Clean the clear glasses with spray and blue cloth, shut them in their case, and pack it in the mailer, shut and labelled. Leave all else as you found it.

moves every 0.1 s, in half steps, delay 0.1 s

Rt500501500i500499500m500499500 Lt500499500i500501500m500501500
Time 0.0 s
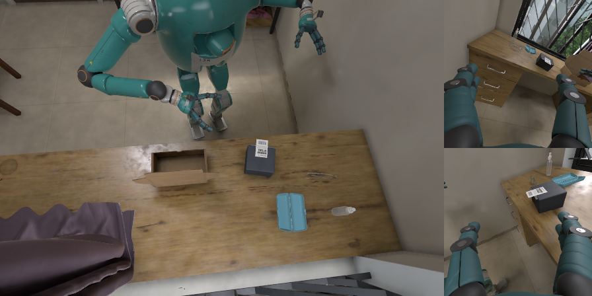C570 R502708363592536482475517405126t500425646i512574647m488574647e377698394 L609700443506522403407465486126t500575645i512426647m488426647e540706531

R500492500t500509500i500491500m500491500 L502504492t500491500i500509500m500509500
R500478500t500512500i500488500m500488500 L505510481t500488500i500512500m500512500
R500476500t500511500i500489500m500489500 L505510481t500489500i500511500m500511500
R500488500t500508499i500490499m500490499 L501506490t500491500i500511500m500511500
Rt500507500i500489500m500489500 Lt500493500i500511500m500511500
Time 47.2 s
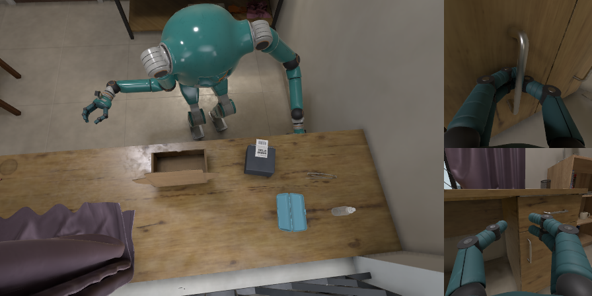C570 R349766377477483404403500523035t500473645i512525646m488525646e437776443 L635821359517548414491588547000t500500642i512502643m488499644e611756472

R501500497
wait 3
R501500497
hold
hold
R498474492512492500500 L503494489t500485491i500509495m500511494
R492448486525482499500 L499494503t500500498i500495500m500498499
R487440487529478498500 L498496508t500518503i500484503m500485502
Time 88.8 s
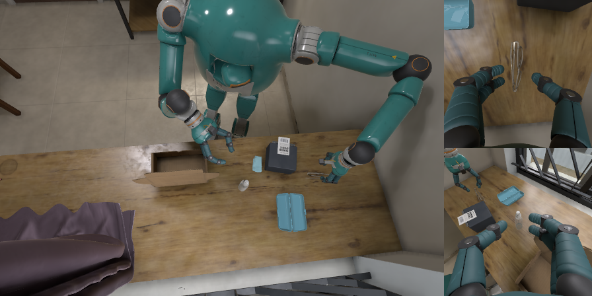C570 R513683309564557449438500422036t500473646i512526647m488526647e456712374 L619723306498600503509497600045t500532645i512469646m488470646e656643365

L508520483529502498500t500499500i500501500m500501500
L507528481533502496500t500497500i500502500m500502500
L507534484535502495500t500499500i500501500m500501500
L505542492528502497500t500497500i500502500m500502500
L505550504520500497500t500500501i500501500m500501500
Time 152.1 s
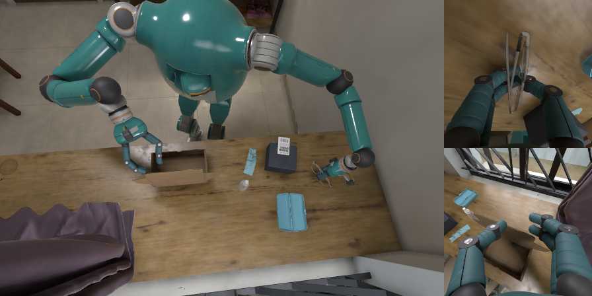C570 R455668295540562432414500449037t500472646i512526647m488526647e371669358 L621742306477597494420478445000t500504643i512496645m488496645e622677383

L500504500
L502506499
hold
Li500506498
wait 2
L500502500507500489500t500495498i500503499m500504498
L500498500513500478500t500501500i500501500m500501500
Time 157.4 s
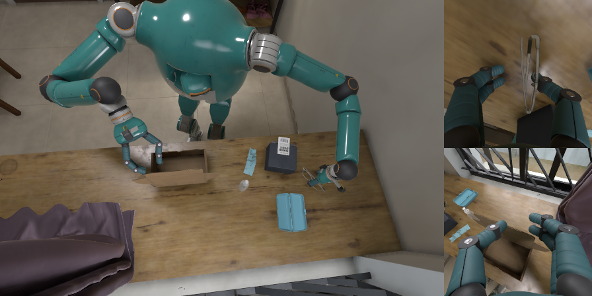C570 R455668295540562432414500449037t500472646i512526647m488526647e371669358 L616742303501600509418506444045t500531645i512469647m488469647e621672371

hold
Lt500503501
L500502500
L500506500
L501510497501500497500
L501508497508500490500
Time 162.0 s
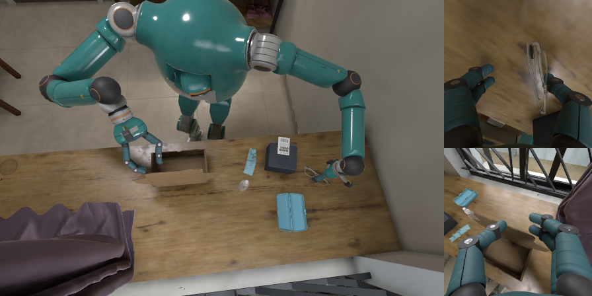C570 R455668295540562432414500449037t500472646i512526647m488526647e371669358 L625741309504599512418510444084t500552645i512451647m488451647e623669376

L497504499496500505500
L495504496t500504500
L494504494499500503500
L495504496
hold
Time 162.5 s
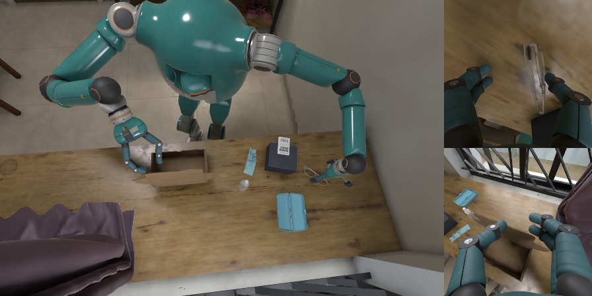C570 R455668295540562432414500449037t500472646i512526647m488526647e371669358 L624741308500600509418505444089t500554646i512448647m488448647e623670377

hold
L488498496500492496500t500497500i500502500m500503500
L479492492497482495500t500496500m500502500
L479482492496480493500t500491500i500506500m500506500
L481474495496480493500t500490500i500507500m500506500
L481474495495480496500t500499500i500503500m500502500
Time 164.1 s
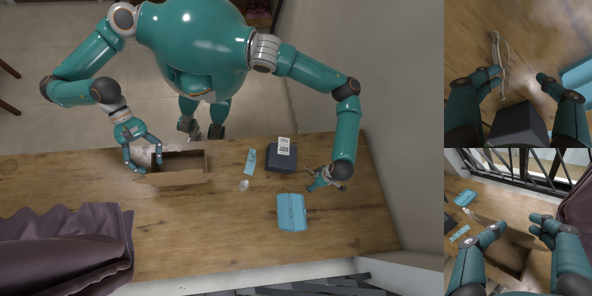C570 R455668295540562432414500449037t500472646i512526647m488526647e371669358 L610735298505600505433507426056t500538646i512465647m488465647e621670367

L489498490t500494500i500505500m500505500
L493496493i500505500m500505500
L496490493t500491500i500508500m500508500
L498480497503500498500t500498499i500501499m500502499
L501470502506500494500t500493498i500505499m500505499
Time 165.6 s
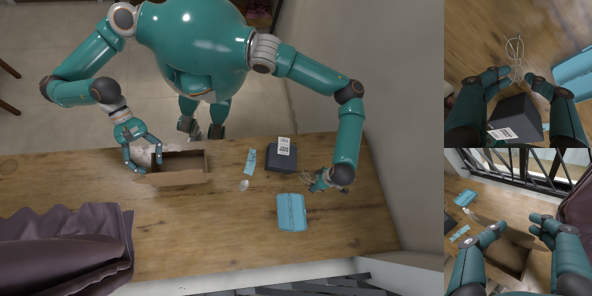C570 R455668295540562432414500449037t500472646i512526647m488526647e371669358 L609729297510599511437515424021t500519645i512481646m488481646e620666363

L509546504500492500500t500497499i500503499m500503499
L505536504500496500500t500503501i500499501m500498501
L503526505
L501514502
hold
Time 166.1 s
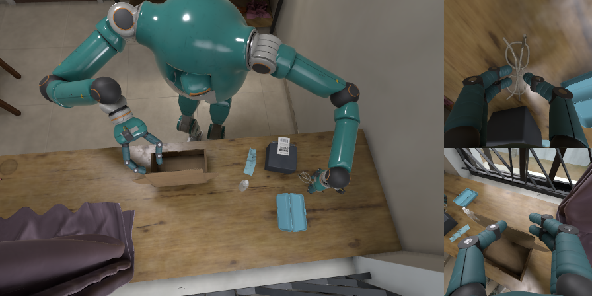C570 R455668295540562432414500449037t500472646i512526647m488526647e371669358 L611739298509599512440515421020t500519645i512482646m488482646e619671363

hold
Lt500497500i500504500m500504500
Lt500496500m500505500
Li500505500
Lt500496500i500505500m500505500
Lt500496500i500505500m500505500
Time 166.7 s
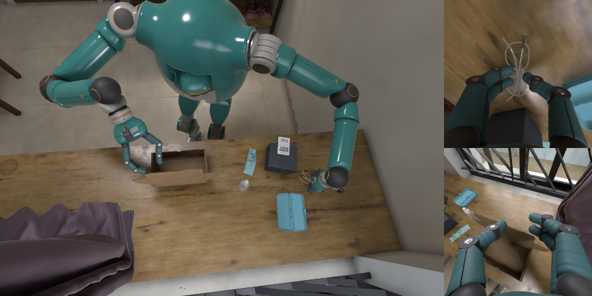C570 R455668295540562432414500449037t500472646i512526647m488526647e371669358 L611739298509599512440515421012t500516645i512486647m488486647e619671363

Lt500496500i500505500m500505500
Lt500496500i500505500m500505500
Lt500496500i500505500m500505500
Lt500496500i500505500m500505500
Lt500499499i500501499m500501499
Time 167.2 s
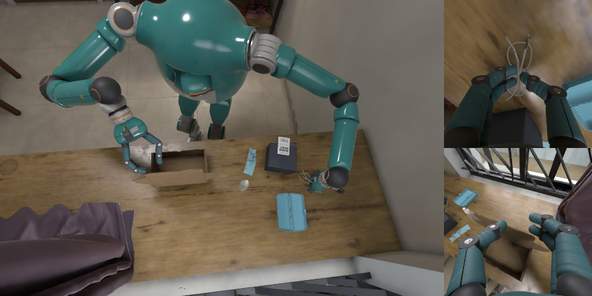C570 R455668295540562432414500449037t500472646i512526647m488526647e371669358 L611739298509599512440515421002t500511645i512492647m488492647e619671363

Lt500496498i500504498m500504498
Lt500492496i500506497m500507497
Lt500490496i500507497m500507497
Lt500490496i500507497m500507497
Li500508497m500507497
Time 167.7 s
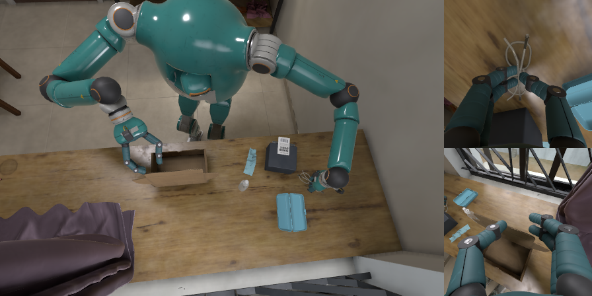C570 R455668295540562432414500449037t500472646i512526647m488526647e371669358 L611739298509599512440515421000t500509645i512493646m488493646e619671363

hold
hold
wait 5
L500480500
L500458500
L500444500
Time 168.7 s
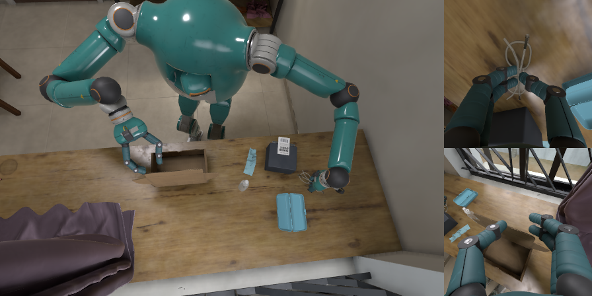C570 R455668295540562432414500449037t500472646i512526647m488526647e371669358 L611736298509599512440515421000t500509645i512493646m488493646e620669364

L500442500
L500462500
hold
L500500500
hold
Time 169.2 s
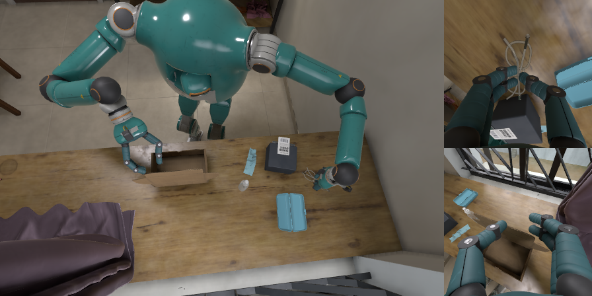C570 R455668295540562432414500449037t500472646i512526647m488526647e371669358 L611727298509599512440515421000t500509645i512493646m488493646e621665364

L496500498500502500500
L482496485501512502500
L465490470503526501500
L457488461504532502500
L454488460502534503500
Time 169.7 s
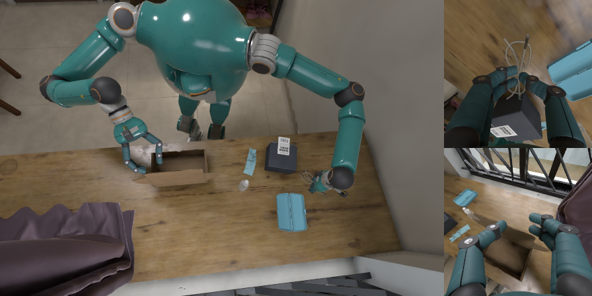C570 R455668295540562432414500449037t500472646i512526647m488526647e371669358 L605725292510599512428516432000t500509645i512493646m488493646e618665357

L455488462502534503500
L454488460504534502500
L454490460504534502500
L452490459502534503500e474500453
L453488461502534503500e475492455
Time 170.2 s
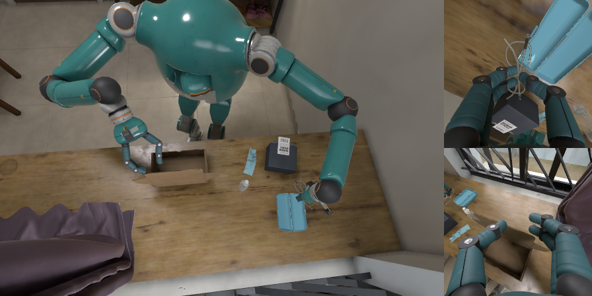C570 R455668295540562432414500449037t500472646i512526647m488526647e371669358 L592722281512599512410515460000t500509645i512493646m488493646e611667344

L455488462502534503500e471498457
L455488462502532503500e468496456
L454488460502532503500e468490456
L458492465504532502500
L465492470504526502500
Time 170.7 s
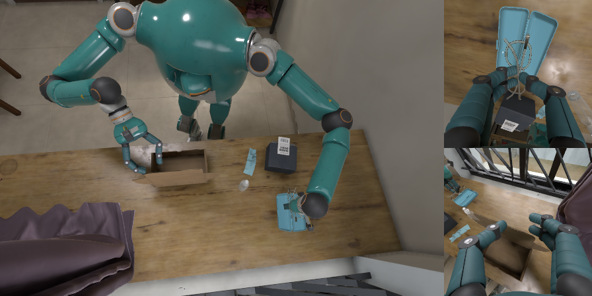C570 R455668295540562432414500449037t500472646i512526647m488526647e371669358 L579719270513599511401514491000t500509645i512493646m488493646e603666332

L480492482501514502500e484494482
hold
hold
hold
hold
hold
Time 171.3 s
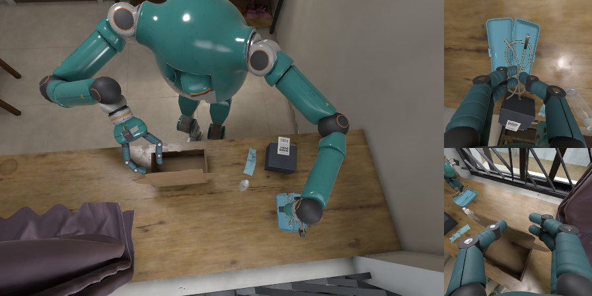C570 R455668295540562432414500449037t500472646i512526647m488526647e371669358 L577718268513599510401513498000t500509645i512493646m488493646e601665330

L502524496501500509500
L505550492503500517500
L502562492504500518500
L499560491502502515500
L496550498501500509500
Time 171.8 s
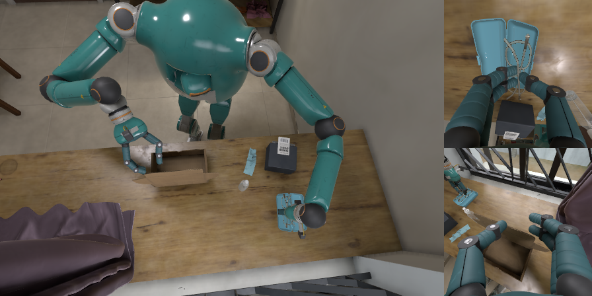C570 R455668295540562432414500449037t500472646i512526647m488526647e371669358 L577730266500599513400501498000t500509645i512493646m488493646e600671330

L493538500
L492528498500500496500
L488526500500502488500
L487520501499500479500
L488514500499500475500
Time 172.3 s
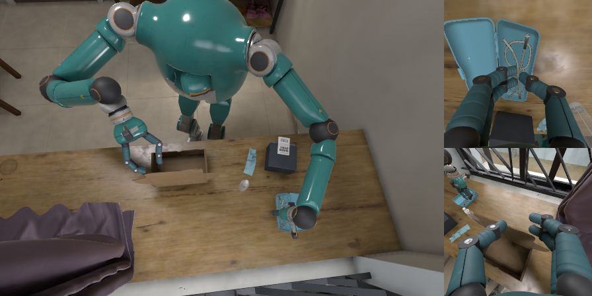C570 R455668295540562432414500449037t500472646i512526647m488526647e371669358 L574738266507599513400508498000t500509645i512493646m488493646e597675329

L491508501500500484500
hold
L500504500
hold
Lt500494497i500506497m500506497
L500500500t500498499i500502499m500502499
Lt500501500i500499500m500499500
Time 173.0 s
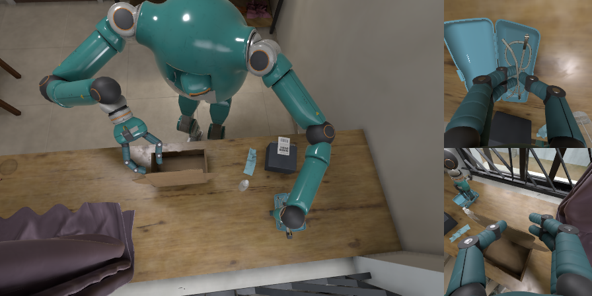C570 R455668295540562432414500449037t500472646i512526647m488526647e371669358 L574739266515598512401515498000t500509644i512492647m488492646e595676327

L500498500t500502500i500498500m500498500
Lt500503500i500497500m500497500
Lt500504500i500496500m500496500
Lt500507501i500493500m500494500
L500492500t500505501
L497486499
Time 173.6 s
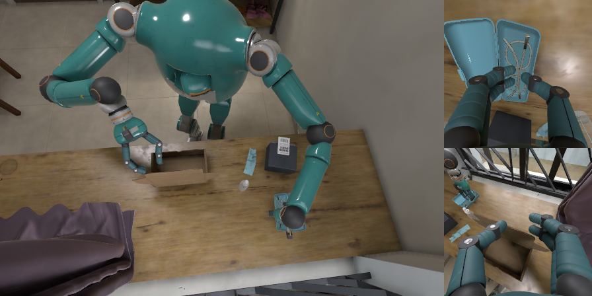C570 R455668295540562432414500449037t500472646i512526647m488526647e371669358 L574738266514598512401515498013t500516645i512486647m488486646e595675327

L496482498
L498480497t500504500i500496500m500495500
L500466496494500501500t500513500i500488500m500487500
L502452496487502501500t500520500i500480500m500480500
L512456500477502505500t500526500i500474500m500474500
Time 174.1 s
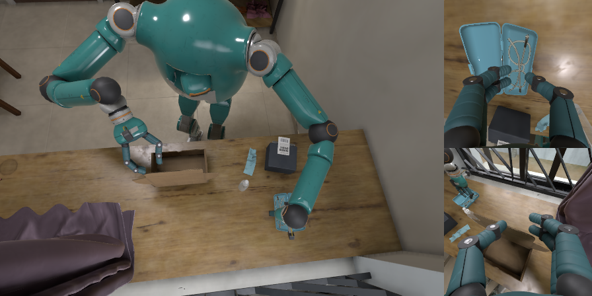C570 R455668295540562432414500449037t500472646i512526647m488526647e371669358 L573730265514599507401514498035t500527646i512475647m488475647e598672328

L520468502469504507500t500527500i500472500m500472500
L524478504466504506500t500527500i500471500m500471500e559462558
L523482503464504506500t500529500i500475500m500476500
L523484503465504507500t500521500i500476499m500477499
L522486505465504507500
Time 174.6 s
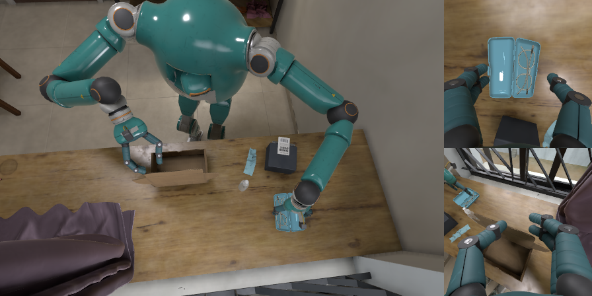C570 R455668295541562432414500449037t500472646i512526647m488526647e371669358 L579723265508597475400507498115t500568646i512435647m488436647e612662344

L521486504465504507500t500506499m500491499
L523486503465504507500t500505499
L523488503466506506500t500503499
L518490503468506505500t500501500e522474552
L511494503479502504500
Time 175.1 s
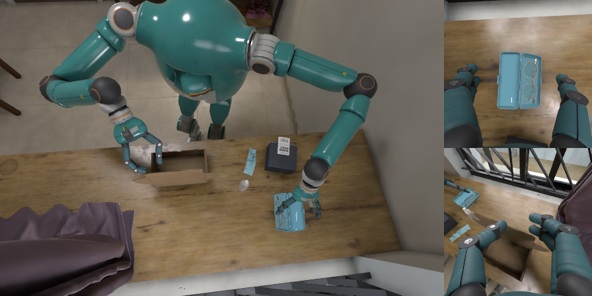C570 R455668295540562432414500449037t500472646i512526647m488526647e371669359 L585719265500584445400501501126t500575645i512426646m488427646e620649360

hold
hold
hold
hold
hold
hold
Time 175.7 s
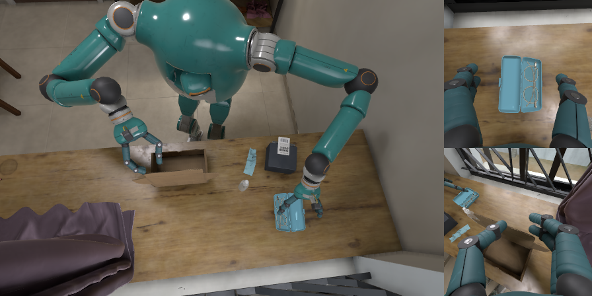C570 R455668295540562432414500449037t500472646i512526647m488526647e371669359 L586719265500582442400500500126t500574645i512426646m488427646e621650362

L501502502
hold
L501500502
hold
hold
L501522495511500503500
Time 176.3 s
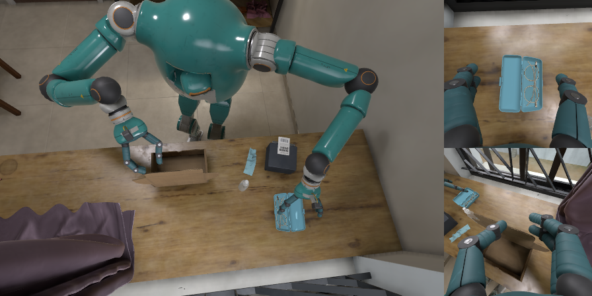C570 R455668295540562432414500449037t500472646i512526647m488526647e371669359 L586719266500582443400500500126t500574645i512426646m488427646e621650362

L504542488523500503500
L504552484528500504500
L502556487529500506500
L499554491523500503500
L501548495514500501500
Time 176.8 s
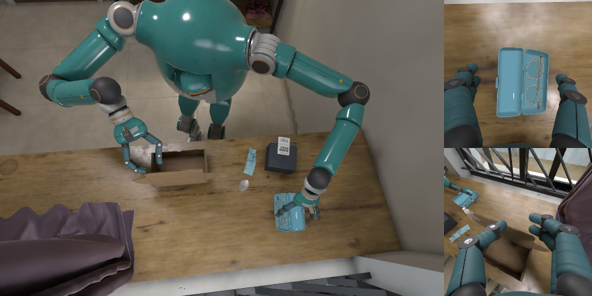C570 R455668295540562432414500449037t500472646i512526647m488526647e371669359 L586731263497592461400497500126t500574645i512426646m488427646e616662352

L501540497
L500530500t500498500i500501500m500501500
L498516501500500500500t500496502i500504502m500504502
L497506502t500490504i500508503m500508503
L496504500t500481505i500514504m500514504
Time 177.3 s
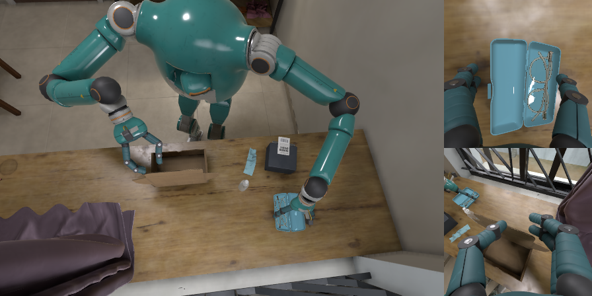C570 R455668295540562432414500449037t500472646i512526647m488526647e371669359 L586739262496594466400496500126t500574645i512428647m488429647e615667350

L496504500t500480505i500514503m500514503
L498502501500500493500t500477505i500514503m500515503
L500502500501500486500t500481503i500509501m500510501
L498502501502500485500t500483501i500508500m500508500
L496496500501500486500t500491500i500504500m500504500
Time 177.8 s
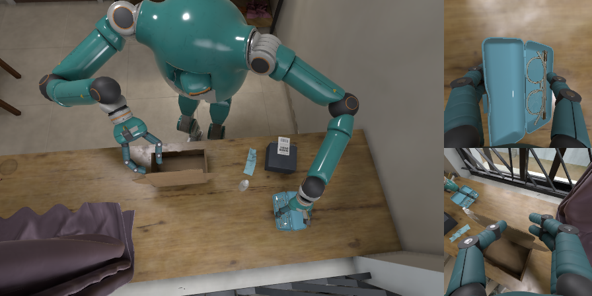C570 R455668295540562432414500449037t500472646i512526647m488526647e371669359 L584739262500594466400500501089t500553651i512446651m488447651e614667349

L496496500500498484500t500493500i500503500m500502500
L494496501499498487500t500498500i500499500m500499500
L493496500499500487500t500501500i500497500m500497500
L493496500499500487500t500506499i500494499m500495499
L493496500500500488500t500508499i500493499m500493499
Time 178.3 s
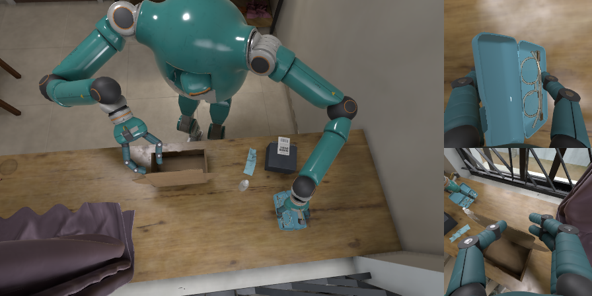C570 R455668295540562432414500449037t500472646i512526647m488526647e371669359 L583737263512593466401513500082t500548651i512448651m488448651e612668346

L493496500502500487500t500503498i500503497m500503497
L493496500501500486500t500489497i500511498m500511498
L493496500499500487500t500486497i500512498
L493496500500500488500i500508499m500508499
L491496501500500488500t500499499i500501499m500501499
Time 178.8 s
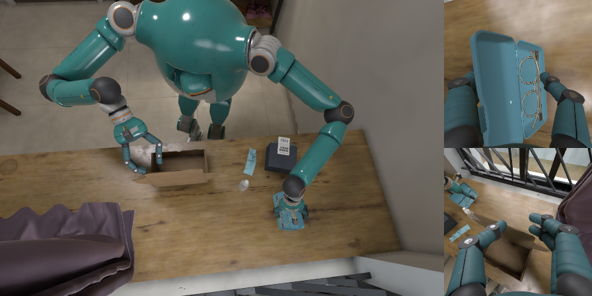C570 R455668295540562432414500449037t500472646i512526647m488526647e371669359 L581736263523591466403525501070t500542647i512455648m488455648e610670343

L491498501501500486500t500505499i500497499m500497499
L490498499500500484500t500509499i500495499m500494499
L488498500498500482500t500510499i500494499m500494499
L488498500498498482500t500505499i500498499m500498499
L488498500501498483500
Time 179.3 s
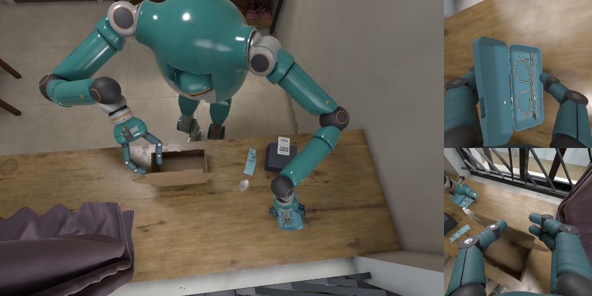C570 R455668295540562432414500449037t500472646i512526647m488526647e371669359 L578735263537586465408539500081t500549646i512451647m488452647e605673338

L488500500501500483500t500497500i500503500m500503500
L490500499500500484500t500494500m500503500
L488500500500500484500t500486499i500509500m500509500
L491500501500500484500t500479497i500515499m500515499
L491502501501500486500t500476496i500519498m500518498
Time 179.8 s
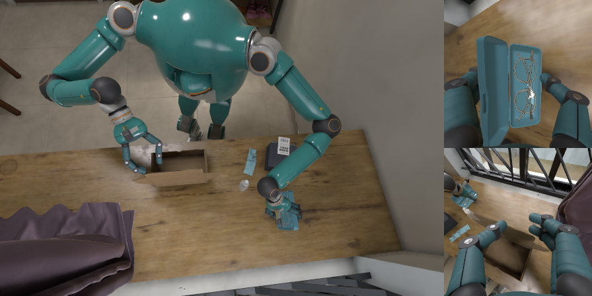C570 R455668295540562432414500449037t500472646i512526647m488526647e371669359 L575735262550579465415553500069t500542645i512455647m488457647e600677334

L491502501500500488500t500480496i500519497m500518497
L490502499499500491500t500491499i500511499m500510499
L493502500499500491500t500502501i500503500m500502500
L493504500500500493500t500509503i500496502m500495502e492502486
L494504501501500495500t500515503i500491502m500490502
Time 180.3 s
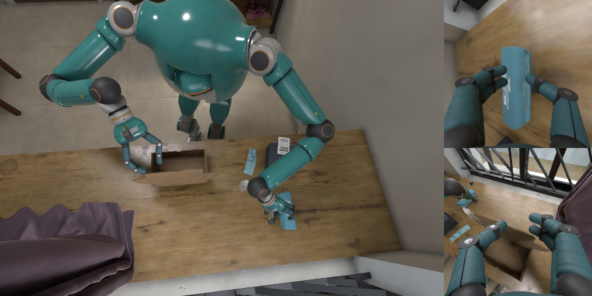C570 R455668295540562432414500449037t500472646i512526647m488526647e371669359 L573735263558574465421562500032t500523643i512474645m488474645e596679330

L494502501500500496500t500509502i500494501m500494501
L495498499498500497500t500506501
L496506500501500497500t500500501i500501500
L496506500501500497500t500495500i500504500m500504500
L496504500501500497500t500498500i500502500m500502500
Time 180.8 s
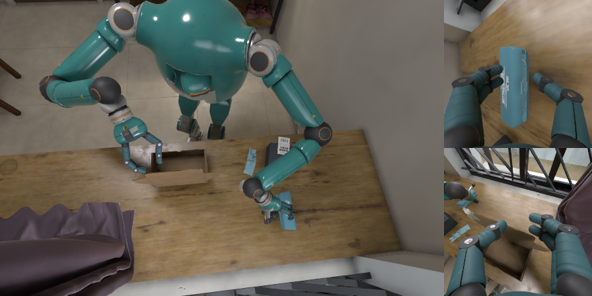C570 R455668295540562432414500449037t500472646i512526647m488526647e371669358 L572736263560572465424564500049t500534645i512468646m488467646e594681329

L497502499501500497500t500494499i500504500m500504500
Lt500501500i500500501m500501500
Li500499500
Li500499500
hold
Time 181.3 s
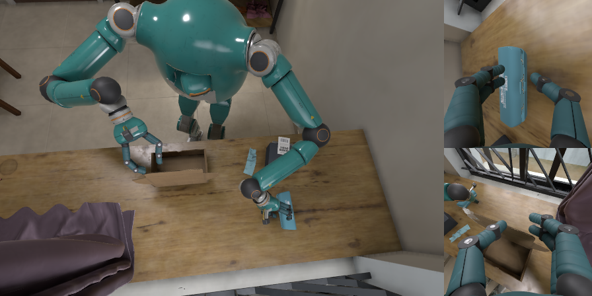C570 R455668295540562432414500449037t500472646i512526647m488526647e371669358 L572737263562571465425566500045t500532645i512470647m488470646e594681329

hold
hold
L497500499
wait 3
L497490502500498516500t500504500i500496500m500496500
L491480505501496532500
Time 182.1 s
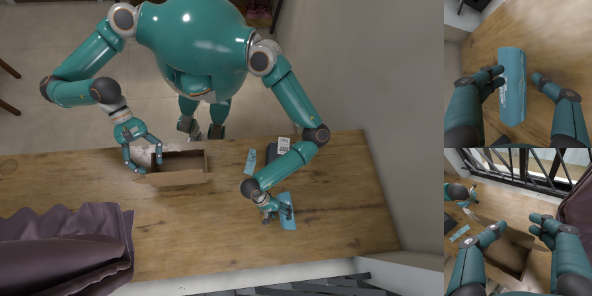C570 R455668295540562432414500449037t500472646i512526647m488526647e371669358 L571736263558574466421562500046t500532645i512469647m488470646e595680329

L491480505500496538500t500503500i500497500
L491484505500496538500
L493486504501496537500
L497490502501496537500
L497494502501496537500
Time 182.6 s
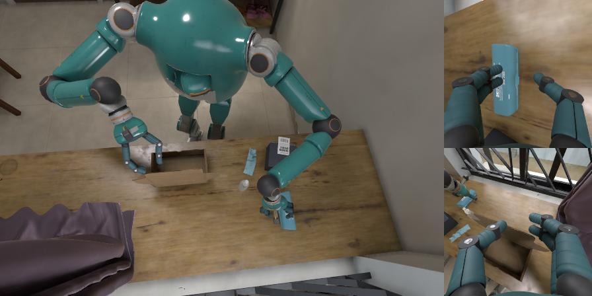C570 R455668295540562432414500449037t500472646i512526647m488526647e371669358 L568732264530590468405530496051t500535645i512466647m488466646e603676336

L499496503501496537500e530480531
L504502502501496537500
L504506502500496535500
L504508502499498522500
L501506502
